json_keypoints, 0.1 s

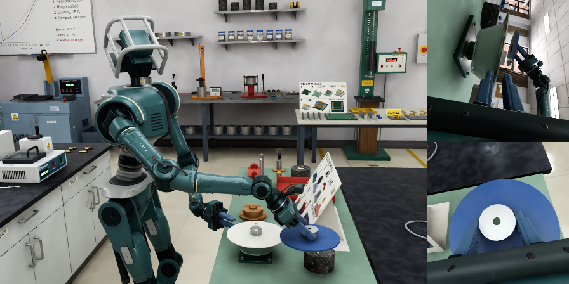R 722 -354 944, 70 10 -71, 14 -99 0, 53. L 432 -122 847, 80 -59 0, 0 0 100, 16. Base. Camera 721 -1628 1564, -22 94 -25, 98 22 -3
{"right": {"points": [638.0, -365.6, 1029.2, 717.1, -317.5, 944.5, 727.1, -389.6, 944.2]}, "left": {"points": [335.3, -51.1, 846.8, 431.9, -122.4, 864.8, 431.9, -122.4, 828.8]}, "base": [0.0, 0.0, 0.000]}

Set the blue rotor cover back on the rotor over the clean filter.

{"right": {"points": [611.0, -348.8, 1029.0, 687.6, -300.3, 944.4, 700.5, -361.9, 944.1]}, "left": {"points": [318.1, -41.2, 856.2, 415.9, -112.8, 890.2, 413.9, -111.2, 814.2]}}
